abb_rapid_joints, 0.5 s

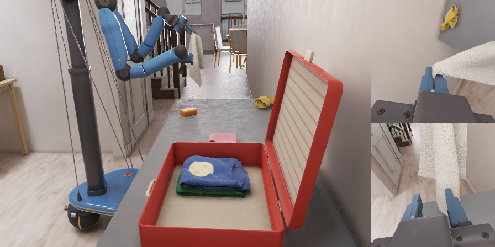R joints 7 3 110 64 -87 -64, 512 -71 273, 34 86 -39, 93 -36 1, 44. L joints -26 21 128 -8 -95 -85, 579 9 432, 79 -23 -57, -55 16 -82, 6. Torso joints 766. Base. Camera 109 -2039 574, 18 93 -32, 98 -20 -4
T_ROB_R: MoveAbsJ [7.5,2.7,110.4,63.6,-87.0,-63.7], vmax, fine, tool0;
T_ROB_R: g_MoveTo 44.0;
T_ROB_L: MoveAbsJ [-25.6,21.2,128.1,-7.6,-94.6,-84.9], vmax, fine, tool0;
T_ROB_L: g_MoveTo 6.0;
Set_torso [766.2];
Set_base [0.0,0.0,0.0];

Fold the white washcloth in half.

T_ROB_R: MoveAbsJ [4.9,-5.1,118.6,57.1,-75.1,-56.7], vmax, fine, tool0;
T_ROB_L: MoveAbsJ [-30.5,23.3,124.3,-20.4,-95.0,-76.4], vmax, fine, tool0;
T_ROB_L: g_MoveTo 0.0;
